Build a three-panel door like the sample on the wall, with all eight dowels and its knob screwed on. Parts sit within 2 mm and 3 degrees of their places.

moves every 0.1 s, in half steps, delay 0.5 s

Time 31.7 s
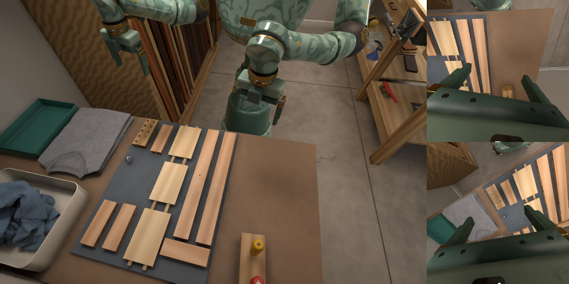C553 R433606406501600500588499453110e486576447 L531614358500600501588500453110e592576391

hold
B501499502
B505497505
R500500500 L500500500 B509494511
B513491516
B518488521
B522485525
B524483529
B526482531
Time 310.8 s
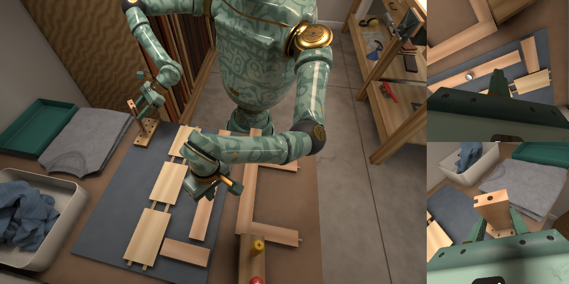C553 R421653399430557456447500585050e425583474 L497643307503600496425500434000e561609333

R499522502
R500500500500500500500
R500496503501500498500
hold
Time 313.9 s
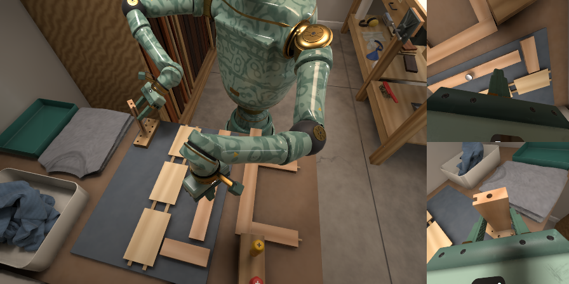C553 R420654399429554455447501585050e425585474 L497643307503600496425500434000e561609333

R502510501
R500514500
R500516500e498522506
R500518503e496528510
R500520503e498522506
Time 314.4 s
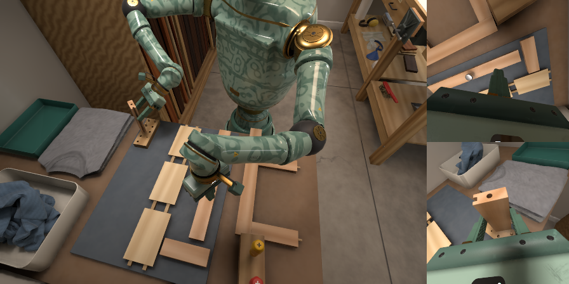C553 R420655399429554455447500585050e425586474 L497643307503600496425500434000e561609333

R500522503e499518502
R502526501
R500498500501500498500
R500494500501500496500
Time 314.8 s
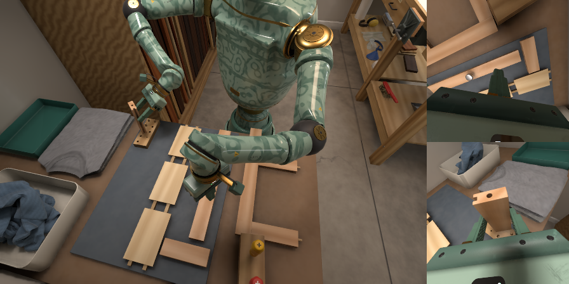C553 R421656399428553455447500585050e425589474 L498643308503600496425500434000e561609333

R498492499500500497500
hold
L502500501
hold
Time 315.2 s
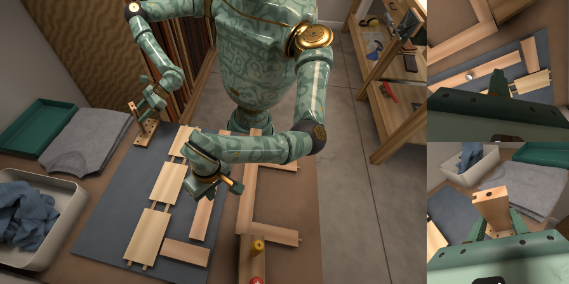C553 R421658399427552455447500585049e424591474 L498643307503600496425500434000e561609333

R502496501501500498500
R503488503
R503480503500500497500
R500474503
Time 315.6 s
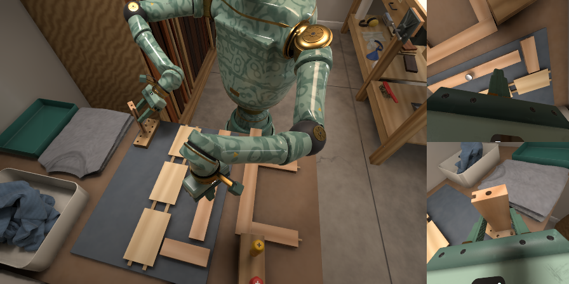C553 R420657399428553455447500585050e424590475 L498643307503600496425500434000e561609333

R499472502501500498500
R500470500
R501470498e502476501
R502482501
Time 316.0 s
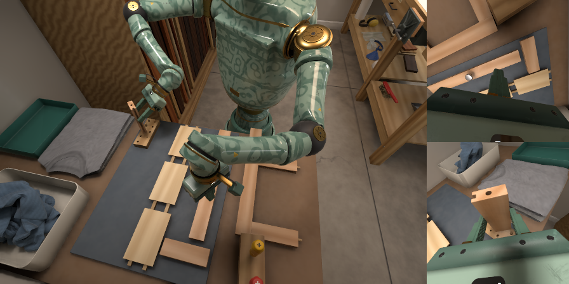C553 R421656399429554456447500585050e424589476 L497643307503600496425500434000e561609333

hold
hold
R500498500
hold
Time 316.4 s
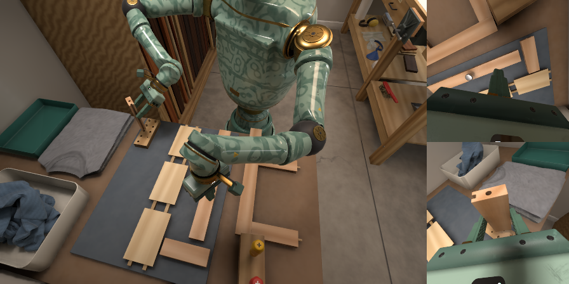C553 R420650399429555456447500585050e424584477 L497643307503600496425500434000e561609333

hold
Le508480494
Le515462489
Le516456487
L502498501e515456489
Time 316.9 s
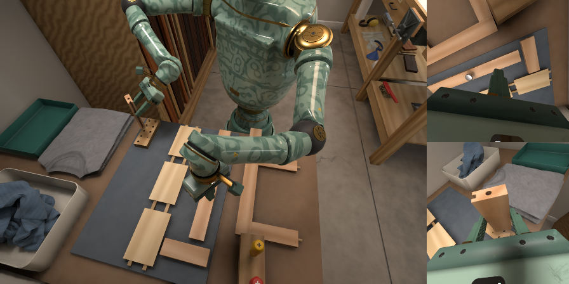C553 R420648399429555456447500585050e424584477 L497643307503600496425500434000e561609333

Le511456491
Le508456494
L502496501e507456495
Le505454497
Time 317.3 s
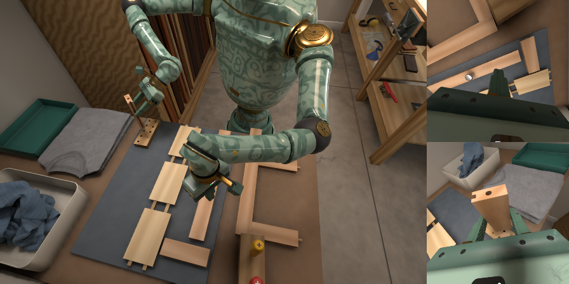C553 R420648399429555456447500585050e424584477 L497643307504600496425500434000e563603331

hold
L500498500e503484500
hold
hold
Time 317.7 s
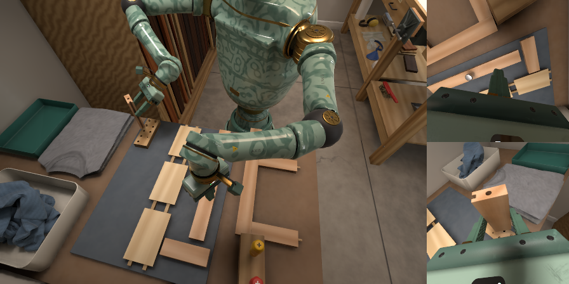C553 R420648399429555456447500585050e424584477 L497643307504600496425500434000e565594330

hold
R525498493497504495500
R554496481493512486500
R579492460488526474500
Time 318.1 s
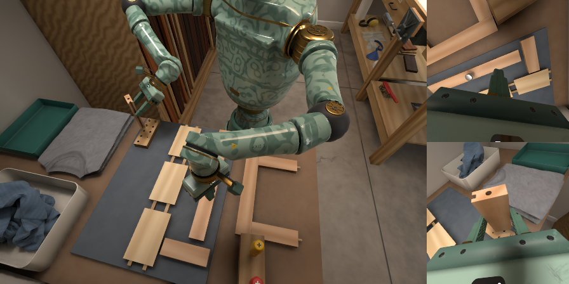C553 R420648399429555456447500585050e424584477 L497643307503600496425500434000e565590330

R591490444483540462500
R590490433475552452500e549494407
R583488429471560448500
R575488435466566447500
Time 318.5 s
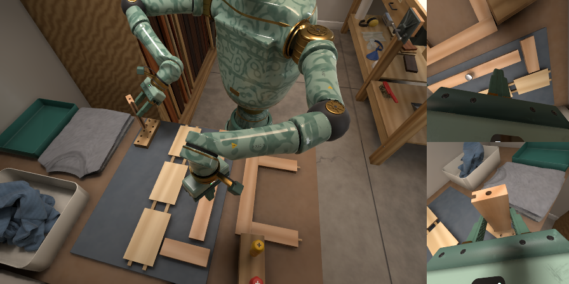C553 R426648398430558457451505587050e425584473 L497643308503600496425500434000e565590330

R567492447464568447500
R561494463461568448500
R558498479459566449500 L500498506500500500540
R558502494458566448500 L496496526500502500540
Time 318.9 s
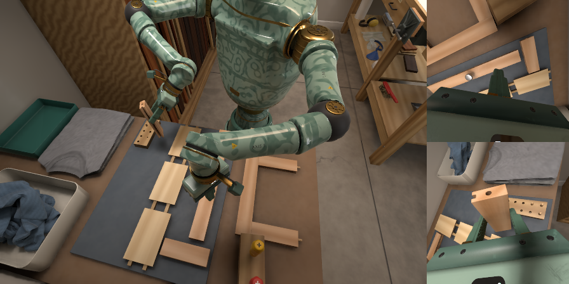C553 R444646384439573470490530595050e434584455 L497643307503600496425500434000e565589330

R559504509456564446500 L491494553503504500540
R561506524455560442500 L485488585513512500537
R563508534455556439500 L482484609523522501500
R574508540458552435500 L481482623530532505500
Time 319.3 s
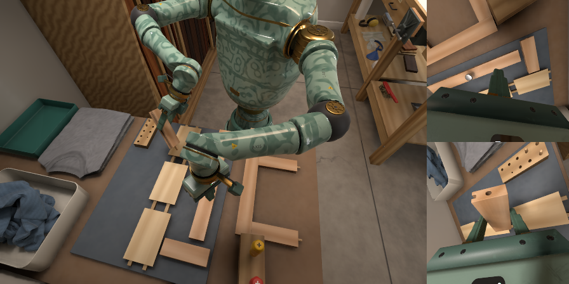C553 R457646376457586475549546574050e440584448 L497643308503600496425500434015e565590330

R582508539464546435500 L479480628536536507500
R577504527474532451500 L478480629541540511500
R563502512485516471500 L478482629544544514500
R539500504495506488500 L481488629545546518500
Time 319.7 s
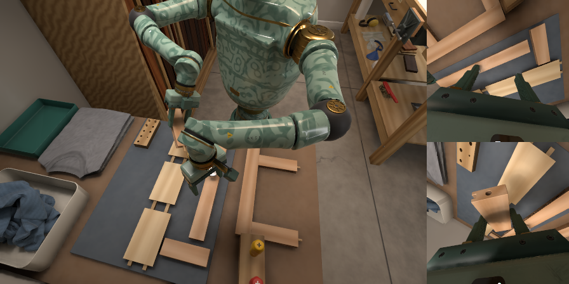C553 R470647379480590460590533529050e434589455 L495641323503600504419505441077e565589330

L483494623547546522500
R502498501 L487504597540538521500
L492510567530526518500
L495508536518514510500
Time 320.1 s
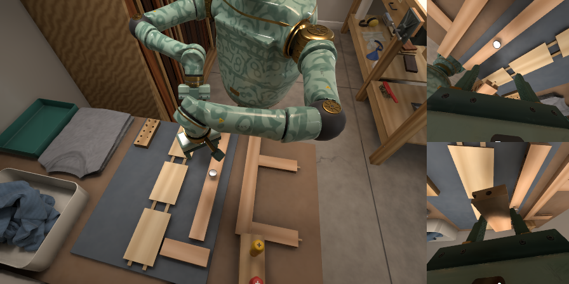C553 R485648385499584446600502502050e431598462 L490638350501595530406511468077e562591330

hold
hold
R500500500498500499500
hold
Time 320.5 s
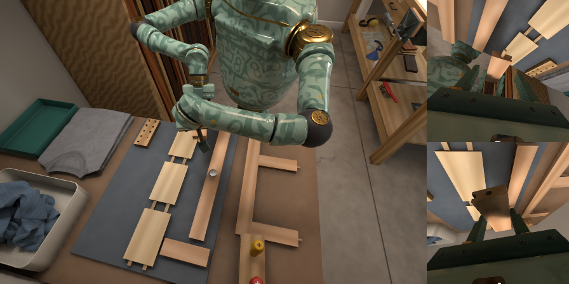C553 R487648385501584446600500501050e431599461 L487638370499584554400502496077e559600332

hold
hold
L501512514500502500500
L502524525
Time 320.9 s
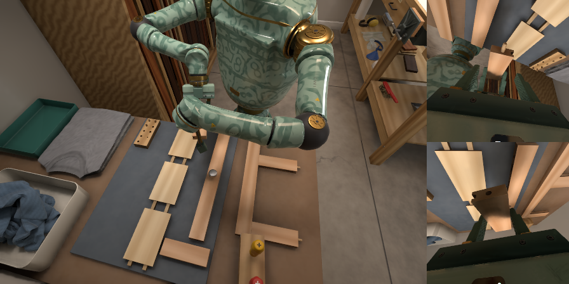C553 R487648385501584446600500501050e431599461 L487639372499582557400500499077e559601332

R500498503 L501532533501502498500
L499534531
L501532527
L502528523
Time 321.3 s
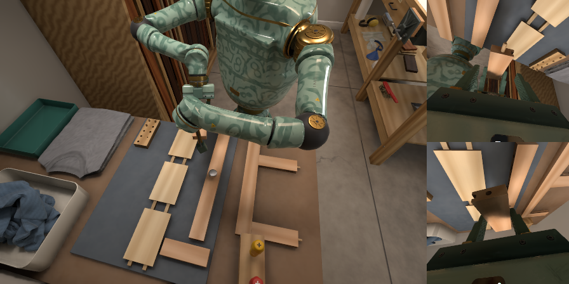C553 R487648385501584446600499501050e431599461 L487639373500582557400500499077e559601332

L501516514
L500506506
hold
L502500501500500500460
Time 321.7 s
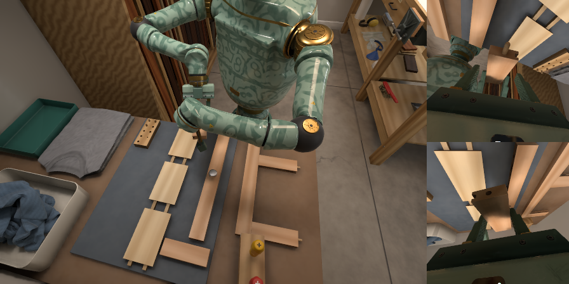C553 R487648385501584446600499501050e431599462 L487646379501582558400501500077e558606333

L502500501500500500460
L500498500500500500460
L500498500500500500490
L500498500500500500490
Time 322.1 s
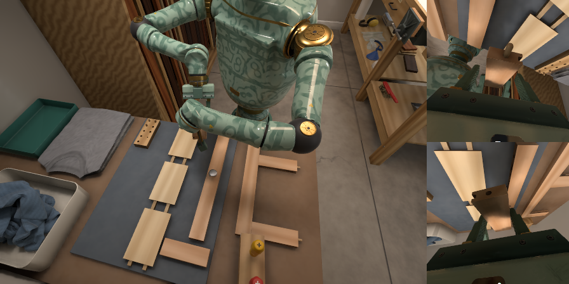C553 R487648385501584446600499501050e431599462 L487649380501582558400501500077e557608334

L502498501500500500490
hold
hold
hold
hold
